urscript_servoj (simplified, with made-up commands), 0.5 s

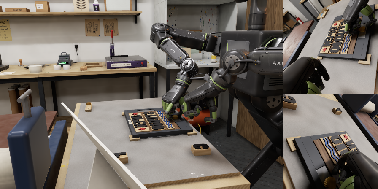R joints 105 20 -120 131 42 -60 97, 356 6 31, 0 -1 -100, 85 53 0, 20, tips 17 22 107, 17 71 107, 6 44 74, -10 40 66, -22 39 59. L joints 120 84 -121 134 88 -50 5, 358 241 105, 0 0 -100, -71 71 0, 21, tips 16 -22 107, 17 -71 108, 6 -44 74, -10 -40 66, -21 -39 59. Torso joints 381. Base. Camera 657 906 386, -17 -95 -26, -98 18 -2
right: servoj([1.8262, 0.3514, -2.1008, 2.2835, 0.7299, -1.0538, 1.6992])
right: rq_move(202)
right: set_thumb([0.017, 0.022, 0.107])
right: set_index([0.017, 0.071, 0.107])
right: set_middle([0.006, 0.044, 0.074])
right: set_ring([-0.010, 0.040, 0.066])
right: set_little([-0.022, 0.039, 0.059])
left: servoj([2.0941, 1.4681, -2.1093, 2.3431, 1.5402, -0.8786, 0.0935])
left: rq_move(200)
left: set_thumb([0.016, -0.022, 0.107])
left: set_index([0.017, -0.071, 0.108])
left: set_middle([0.006, -0.044, 0.074])
left: set_ring([-0.010, -0.040, 0.066])
left: set_little([-0.021, -0.039, 0.059])
set_torso([0.381])
set_base([0.000, 0.000, 0.0000])

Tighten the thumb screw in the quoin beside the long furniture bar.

right: servoj([2.1245, 0.2470, -2.4904, 2.0888, 0.9395, -0.0631, 0.9226])
right: rq_move(201)
left: servoj([2.0908, 1.4694, -2.1126, 2.3427, 1.5359, -0.8739, 0.0924])
left: rq_move(198)
left: set_middle([0.006, -0.044, 0.073])
left: set_ring([-0.010, -0.040, 0.065])
set_torso([0.383])
set_base([0.000, 0.000, 0.0003])
